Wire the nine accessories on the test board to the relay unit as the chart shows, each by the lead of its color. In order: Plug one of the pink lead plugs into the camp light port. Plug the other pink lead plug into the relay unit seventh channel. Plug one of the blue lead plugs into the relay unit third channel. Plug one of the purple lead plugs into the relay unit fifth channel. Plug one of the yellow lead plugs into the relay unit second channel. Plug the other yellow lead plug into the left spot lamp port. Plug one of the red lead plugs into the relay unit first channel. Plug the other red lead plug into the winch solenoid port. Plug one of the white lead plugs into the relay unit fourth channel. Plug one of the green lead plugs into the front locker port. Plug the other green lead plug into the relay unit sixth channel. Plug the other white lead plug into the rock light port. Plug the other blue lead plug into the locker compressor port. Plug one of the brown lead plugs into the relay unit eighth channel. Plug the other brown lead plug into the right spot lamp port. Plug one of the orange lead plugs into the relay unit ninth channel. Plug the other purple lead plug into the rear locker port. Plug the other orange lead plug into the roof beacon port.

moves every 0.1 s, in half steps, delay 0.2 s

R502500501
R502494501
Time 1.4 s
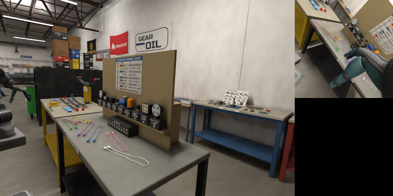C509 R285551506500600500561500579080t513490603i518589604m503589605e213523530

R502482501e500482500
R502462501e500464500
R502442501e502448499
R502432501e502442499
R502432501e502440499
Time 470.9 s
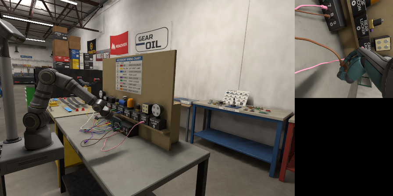C509 R454592491531591472566501575003t514527590i515549591m506538552e363507465

R423446597
R435454584
R455468557
hold
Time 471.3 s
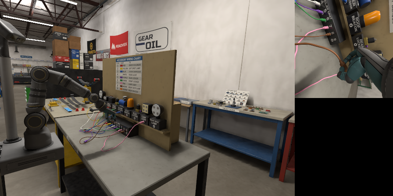C509 R441583507531591473566500575003t514527590i515549591m506538552e350504468

Rt501507497i501492496
R497498505t501505499i501495498
hold
hold
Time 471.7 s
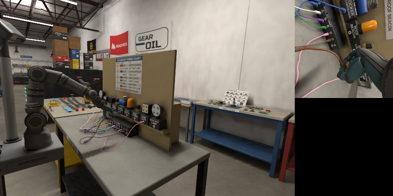C509 R437580512531591473566500575003t514527590i515549591m506538552e346503467

hold
hold
B500497500
B500491500
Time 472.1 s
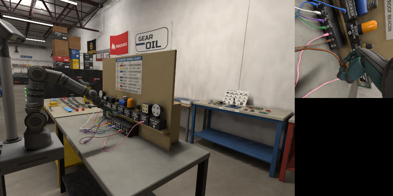C509 R436580512530591473566500575004t514526591i516549592m506538552e346503467

B500481500
B500470500
R505500497502500499500 B500460500
B500451499
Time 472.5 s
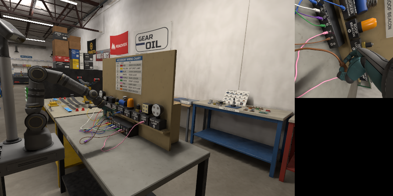C509 R440580507531591473566500575004t514526591i516549592m506538552e351503461

B500443499
B500437500
B500432500
B500428500
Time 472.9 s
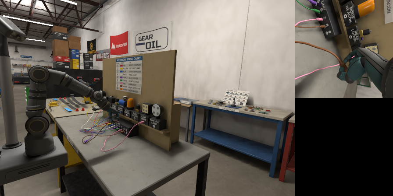C509 R453580493531591473566500575004t514526591i516549592m506538552e360503450

B500426499
B500425499
B500426499
B500429500
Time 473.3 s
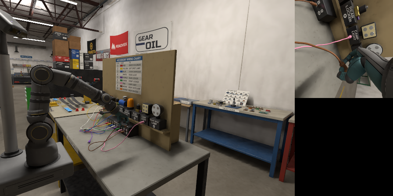C509 R471580471531591473566500575004t514526591i516549592m506538552e378503428

B501433500
B501438500
B500444500
B500452500
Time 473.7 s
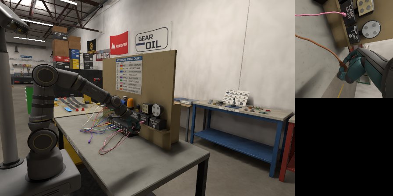C509 R490580449531591473566500575004t514526591i516549592m506538552e397503406

B500461500
B500470500
B500480500
hold
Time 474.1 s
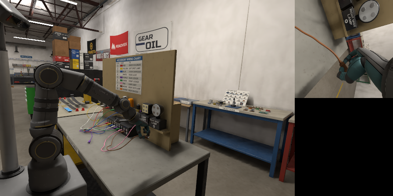C509 R503580434531591473566500575004t514526591i516549592m506538552e412503389

hold
hold
hold
hold
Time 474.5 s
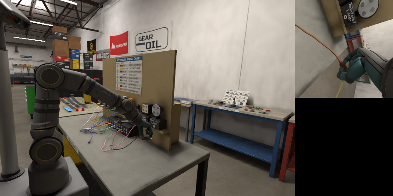C509 R504580432531591473566500575004t514526591i516549592m506538552e413503387

hold
hold
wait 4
R501498520500486500500
R501496543502470499500
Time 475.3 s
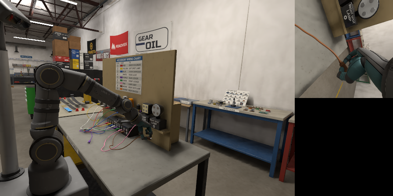C509 R504580432531591473566500575004t514526591i516549592m506538552e413503387

R502496568504452499500
R499494581504440499500
R495492588506434498500
R488492588506430498500t502507497i501493496
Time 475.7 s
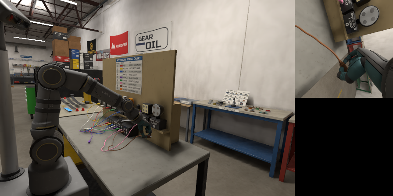C509 R503580439534592479555499584004t514526591i516549592m506538552e414504388

R475490583508428498500t501508496
R463490578508426500500t502510496i502491495
R456488574508426500500t501511495
R455488572508426500500i502489494
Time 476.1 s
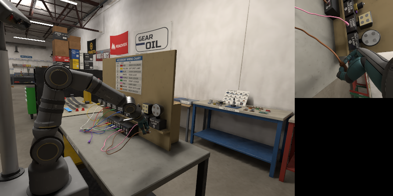C509 R501579451539592493523497597004t515527590i515549591m506538552e419504390

R458490575506428500500t501512494
R462492576507428502500t502511495i501489493
R467492579505428503500
R474494580505428503500
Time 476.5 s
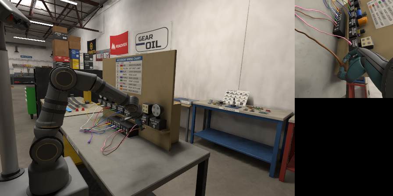C509 R494578463538592511486494599003t514527590i517549592m506538552e422505392

R483504585505430503500
R492516587503434503500
R509534578503450503500
R518544561503466503500
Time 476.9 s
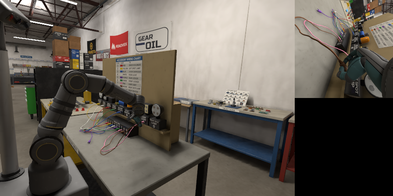C509 R490577475530592525451492587003t515527590i515548591m506538552e430508398

R521538538
R513524519
hold
Rt501508497i502492496
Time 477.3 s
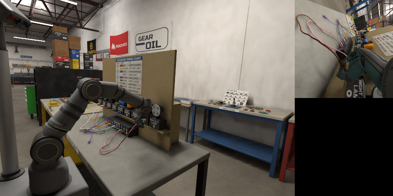C509 R492583485523592531436490576003t515527590i515548591m506538552e441516405

Rt501505498i501495497
hold
hold
Rt500505498
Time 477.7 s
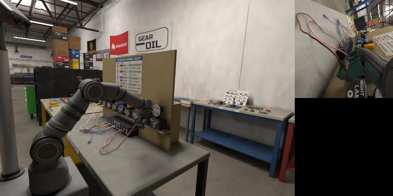C509 R492584486523592532436490576004t515527591i516549592m506538552e443517406

R502498499
R503498497
hold
hold
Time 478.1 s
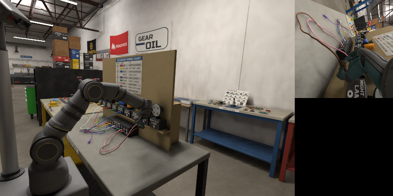C509 R492584486523592532436490576004t515526591i515549591m506538552e443517406

hold
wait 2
R520506497497494503500
R540512495493490506500
R560516499490486509500
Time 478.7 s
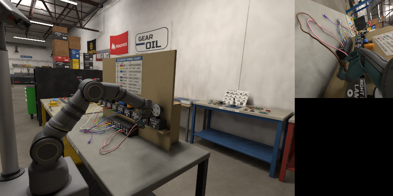C509 R492584485523592532436490576004t515526591i515549591m506538552e443517406

R570516506490488509500
R564512514493490506500t500507497i501493497
R553508519t500508496i501492496
R533504516t501509496i502491495
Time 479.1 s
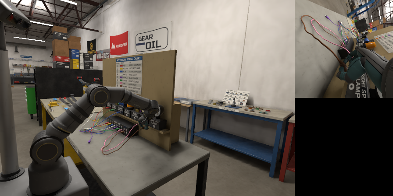C509 R499585485518594529432490573004t515526591i515549591m506538552e450524409

R519502509t501510496i502490495
Rt501509496i502491495
Rt501505498i501495497
hold
